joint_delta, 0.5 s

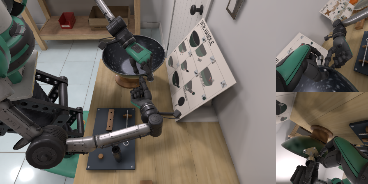R joints 23 30 -11 72 111 -89 98, 487 -155 134, 10 90 43, -14 44 -89, 0, tips 17 37 124, 17 56 126, 6 45 63, -10 42 56, -22 42 51. L joints 95 17 -108 91 59 -23 39, 498 -154 154, 14 -24 -96, -50 82 -28, 31, tips 15 -15 124, 15 -77 125, 6 -45 63, -10 -43 56, -22 -42 51. Torso joints 304. Base. Camera 341 -603 646, 17 60 -78, 96 -29 -1

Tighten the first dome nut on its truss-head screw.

R484510501528506515580501t509525489i504474487m500500500r500500500l501499500 L494504503501489502506485t502482498i502516497m500500500r500500500l500500500 B500500500
